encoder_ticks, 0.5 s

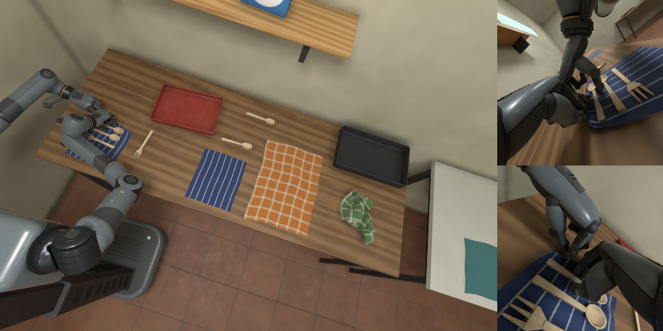R joints 47 7 -64 75 9 -80 80, 594 97 20, 0 0 -100, 99 -12 0, 20, tips 17 28 123, 25 65 125, 6 64 125, -13 40 66. L joints 50 34 -35 49 112 -79 -89, 632 143 30, -1 -38 -92, 3 92 -38, 0, tips 16 -41 124, 24 -48 124, 6 -45 124, -14 -43 56. Torso joints 706. Base. Camera 168 -585 1146, 35 -2 -94, 24 -96 11
2588,2125,1318,2899,2147,1137,2957,20,17,28,123,25,65,125,6,64,125,-13,40,66,2613,2429,1651,2606,3326,1153,1037,0,16,-41,124,24,-48,124,6,-45,124,-14,-43,56,706,0,0,2048

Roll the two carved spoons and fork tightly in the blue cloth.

2586,2124,1316,2893,2145,1142,2959,11,17,32,123,25,60,125,6,58,124,-13,40,67,2613,2429,1652,2606,3326,1153,1037,0,20,-67,112,23,-34,118,6,-35,117,-13,-42,57,706,0,0,2048
